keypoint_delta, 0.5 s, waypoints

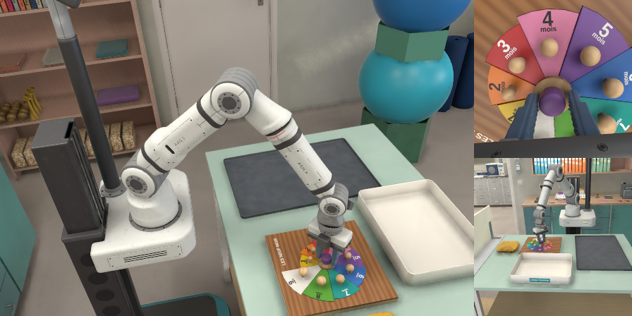R 199 952 795, -1 100 0, 79 1 -62, 35. Base. Camera 1005, -4 59 81, 100 6 0

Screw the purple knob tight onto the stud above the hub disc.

R500500500496500438505499561 B500500500
